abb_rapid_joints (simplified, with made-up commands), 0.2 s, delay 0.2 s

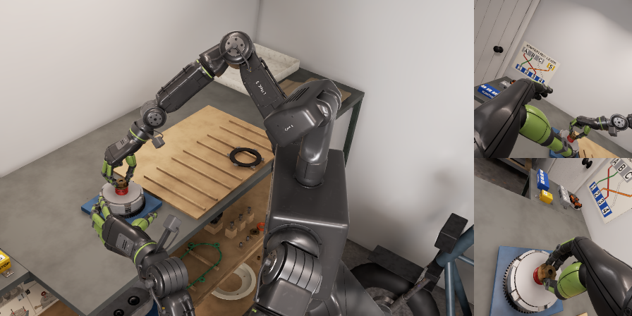R joints -42 147 17 103 139 -13 -12, 526 -224 109, -1 0 -100, 85 52 0, 19, tips 14 30 124, 25 64 125, 6 64 125, -10 40 59, -21 40 53. L joints 23 46 -3 140 65 -50 80, 408 109 304, 16 -96 -24, -97 -10 -24, 96, tips 15 12 123, 21 -106 124, 4 -106 125, -13 -107 122, -28 -104 102. Torso joints 380. Base. Camera 135 987 1107, 4 -81 -58, -99 -11 9
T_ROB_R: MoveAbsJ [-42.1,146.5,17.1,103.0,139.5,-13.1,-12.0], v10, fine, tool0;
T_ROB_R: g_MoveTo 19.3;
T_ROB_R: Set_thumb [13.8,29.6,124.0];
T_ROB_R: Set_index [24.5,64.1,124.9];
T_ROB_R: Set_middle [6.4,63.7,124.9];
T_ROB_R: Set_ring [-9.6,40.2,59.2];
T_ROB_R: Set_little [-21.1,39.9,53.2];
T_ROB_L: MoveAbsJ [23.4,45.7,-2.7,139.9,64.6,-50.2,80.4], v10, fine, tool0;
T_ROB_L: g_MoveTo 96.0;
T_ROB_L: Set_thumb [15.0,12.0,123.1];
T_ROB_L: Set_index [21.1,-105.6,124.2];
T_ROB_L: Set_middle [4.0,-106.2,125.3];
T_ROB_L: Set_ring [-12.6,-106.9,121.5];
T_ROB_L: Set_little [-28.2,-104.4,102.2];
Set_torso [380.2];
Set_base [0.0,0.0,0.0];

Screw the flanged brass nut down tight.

T_ROB_R: MoveAbsJ [-41.6,147.2,19.1,107.2,91.1,-16.3,48.6], v100, fine, tool0;
T_ROB_R: g_MoveTo 4.6;
T_ROB_R: Set_thumb [18.6,53.8,114.8];
T_ROB_R: Set_index [22.2,54.1,120.8];
T_ROB_R: Set_middle [5.4,51.8,120.0];
T_ROB_R: Set_ring [-10.6,41.4,56.9];
T_ROB_R: Set_little [-21.4,41.8,51.0];
Set_base [0.0,0.2,0.0];
